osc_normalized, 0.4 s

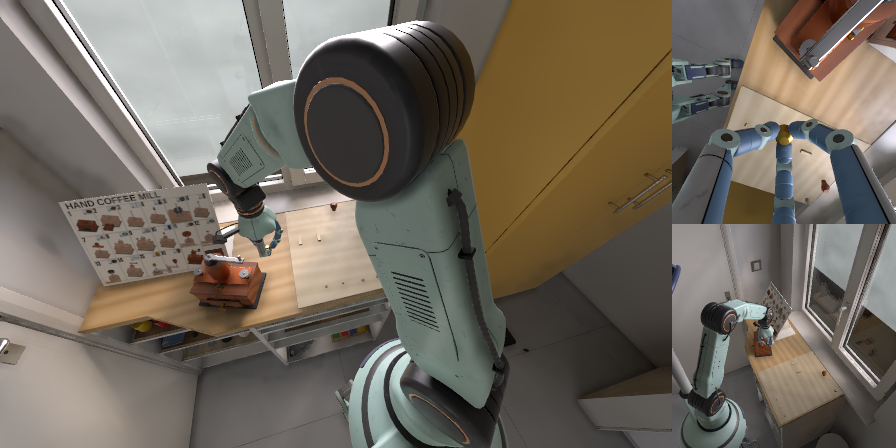R 438 167 219, -1 -1 -100, 95 -32 -1, 11, tips 0 -14 146, 12 7 146, -12 7 146. Base. Camera 37 172 733, 57 -31 -76, -48 -88 0

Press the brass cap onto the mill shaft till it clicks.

[0.183, 0.498, 0.241, 0.002, 0.005, 0.166, 1.00, 0.000, 0.000, 0.000, 0.000, 0.000, 0.000, 0.000, 0.000, 0.000, 0.000, 0.000, 0.000]
